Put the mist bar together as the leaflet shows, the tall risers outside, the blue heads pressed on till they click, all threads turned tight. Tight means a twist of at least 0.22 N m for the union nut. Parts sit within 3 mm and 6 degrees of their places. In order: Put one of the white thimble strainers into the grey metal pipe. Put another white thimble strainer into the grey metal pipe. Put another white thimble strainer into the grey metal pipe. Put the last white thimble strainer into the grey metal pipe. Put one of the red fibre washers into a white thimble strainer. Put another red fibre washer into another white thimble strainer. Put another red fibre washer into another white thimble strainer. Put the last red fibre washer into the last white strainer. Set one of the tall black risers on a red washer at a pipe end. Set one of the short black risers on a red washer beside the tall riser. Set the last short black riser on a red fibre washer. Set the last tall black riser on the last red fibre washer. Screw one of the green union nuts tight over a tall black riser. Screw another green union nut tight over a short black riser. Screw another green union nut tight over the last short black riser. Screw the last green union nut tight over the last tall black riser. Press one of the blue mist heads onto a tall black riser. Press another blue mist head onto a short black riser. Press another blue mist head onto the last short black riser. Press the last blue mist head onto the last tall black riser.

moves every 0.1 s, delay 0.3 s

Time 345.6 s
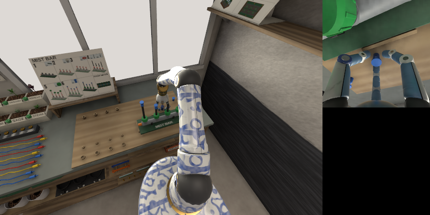C548 R502679413498600499414499551029t500478646i520511646m480512646e526570350

Rt500504500i496498500m504497500
Rt500504500i496497500m504498500
Rt500504500i496497500m504498500
Rt500501500i499499500m501500500
Rt500503498i495498497m505497497
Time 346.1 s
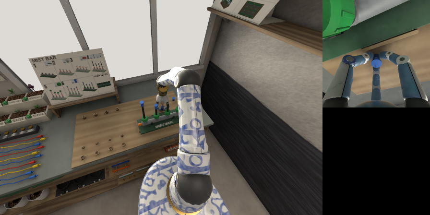C548 R502680413498600500414499551017t500485646i514509647m485509647e526570350

Rt500506497i491495495m509495495
Rt500508496i489494494m511493494
R500499500
R500494500
R500487500m510495495
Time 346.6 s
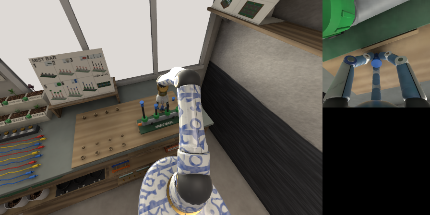C548 R502680413498600500414499551013t500486646i513507646m487508646e526570350

R501478499
R501471499
R501460498500499499500
R502451495500498499500
R503447491499496500500
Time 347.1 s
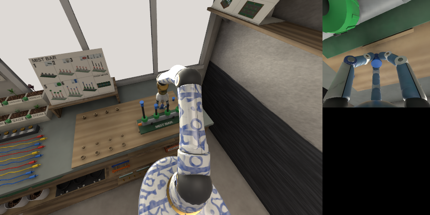C548 R503673413498600500414499551013t500486646i513507646m487507646e526565347

R505447488499494500500
R508450482499492500500
R510453475499489500500e512472470
R513463468499486500500
R515474464499484500500
